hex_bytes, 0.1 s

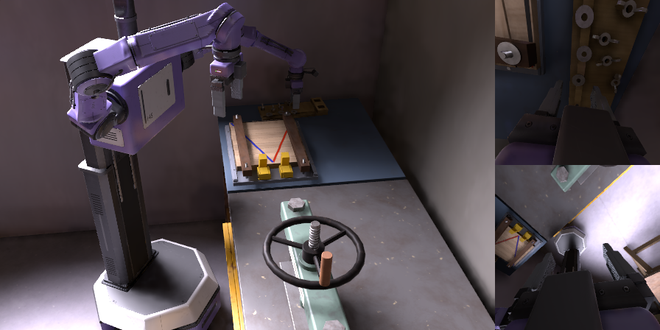R -58 648 1218, 0 100 0, -40 0 -92, 94. L 194 1128 2111, 0 100 0, -8 0 100, 55. Base. Camera 1197, -1 57 82, 100 1 0

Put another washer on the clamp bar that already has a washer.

8008008008008008000007FF7FD85980080080069A800800800
